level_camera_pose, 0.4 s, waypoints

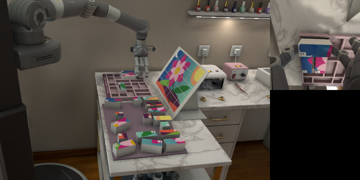R 68 641 1612, 1 100 -1, 19 -1 -98, 80, tips 0 -52 176, 30 94 176, 0 51 178, -30 94 176. Base. Camera 717, 3 44 90, 100 -6 0
R517660653501600499519499402080t500500500i500500500m500500500r500500500 B500500500

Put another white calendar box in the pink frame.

R517665653501600498519498402065t500510499m500484498
